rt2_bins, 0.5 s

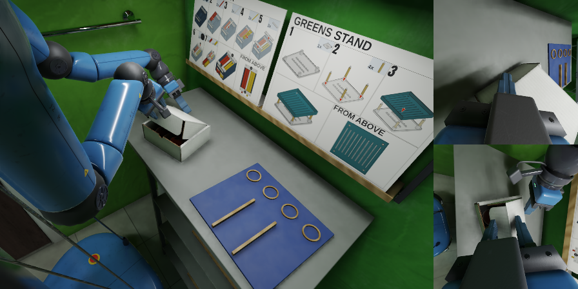R 460 73 147, 49 31 -81, 84 8 54, 40. L 600 83 73, 20 -62 -76, -45 -74 49, 0. Base. Camera 75 -508 631, 57 46 -68, 68 -73 7

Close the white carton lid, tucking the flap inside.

0 120 127 108 131 110 128 150 128 128 128 128 128 128 255 128 128 128
